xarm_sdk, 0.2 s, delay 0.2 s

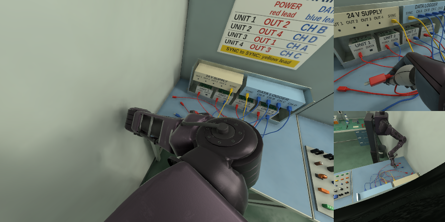R 237 -451 948, 65 -31 -69, -43 -90 0, 0, tips 6 41 104, 15 36 103, 5 38 56, -8 35 51, -18 34 46. Base. Head -45 55. Camera 102 -53 1526, 41 -40 -82, -71 -71 0
arm.set_servo_cartesian([237.4, -450.7, 948.1, 179.9, -46.0, -25.2])
arm.set_gripper_position(0)
arm.move_thumb(6.2, 40.5, 103.7)
arm.move_index(15.1, 36.3, 103.2)
arm.move_middle(5.2, 38.3, 55.6)
arm.move_ring(-8.3, 35.1, 50.8)
arm.move_little(-18.2, 34.2, 45.9)
base.move(0.0, 0.0, 0.0)
head.move(-44.9, 55.1)

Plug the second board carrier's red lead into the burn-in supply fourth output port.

arm.set_servo_cartesian([247.9, -384.6, 912.1, 180.0, -45.6, -14.7])
arm.move_thumb(13.4, 45.5, 102.7)
arm.move_index(15.4, 34.0, 102.3)
arm.move_middle(5.4, 36.6, 56.7)
arm.move_little(-18.0, 34.2, 46.0)
head.move(-44.8, 55.0)
